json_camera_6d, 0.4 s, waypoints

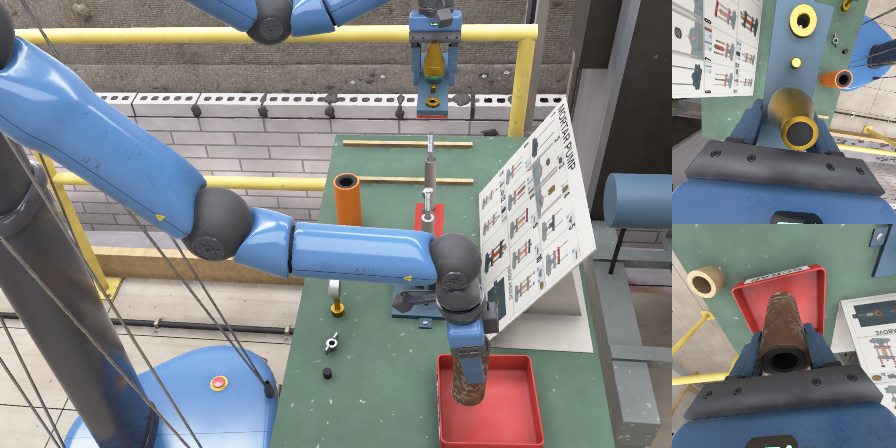R 213 209 1068, 25 71 65, 9 -69 72, 54. L 189 -282 1329, 4 88 48, -99 -3 15, 56. Base. Camera 1048, -8 -72 -68
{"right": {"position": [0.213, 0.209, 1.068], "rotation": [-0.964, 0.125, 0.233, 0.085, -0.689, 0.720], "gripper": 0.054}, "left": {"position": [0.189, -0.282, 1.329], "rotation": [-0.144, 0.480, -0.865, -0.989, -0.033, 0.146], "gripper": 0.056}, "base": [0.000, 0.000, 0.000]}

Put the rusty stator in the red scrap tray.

{"right": {"position": [0.214, 0.232, 1.090], "rotation": [-0.967, 0.124, 0.224, 0.079, -0.688, 0.721], "gripper": 0.040}, "left": {"position": [0.187, -0.284, 1.327], "rotation": [-0.145, 0.476, -0.867, -0.989, -0.032, 0.147], "gripper": 0.041}, "base": [0.000, 0.000, 0.000]}
